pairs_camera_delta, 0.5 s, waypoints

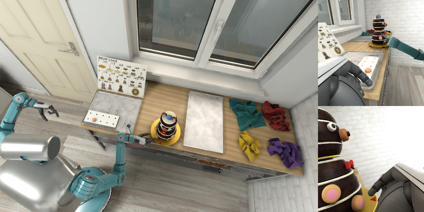R -60 231 1239, 73 -14 67, 65 48 -59, 27, tips 15 17 125, 15 77 126, 6 43 74. L -772 82 1184, 29 87 40, -93 36 -11, 44, tips 15 -6 124, 15 -87 126, 6 -44 75. Base. Camera 1263, 7 -49 -87

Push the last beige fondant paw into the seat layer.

R: position x=-99 y=-25 z=+1 rotation rx=-19.3 ry=+1.1 rz=-29.8 grip=+1 thumb thumb_x=+0 thumb_y=-1 thumb_z=+0 index index_x=+0 index_y=+0 index_z=+0 middle middle_x=+0 middle_y=+0 middle_z=+0 | L: position x=+0 y=+0 z=+0 grip=+1 thumb thumb_x=-1 thumb_y=+1 thumb_z=+1 index index_x=+0 index_y=+0 index_z=-1 middle middle_x=+0 middle_y=+0 middle_z=+0 | base forward=+0 left=+0 turn_left=+0.0
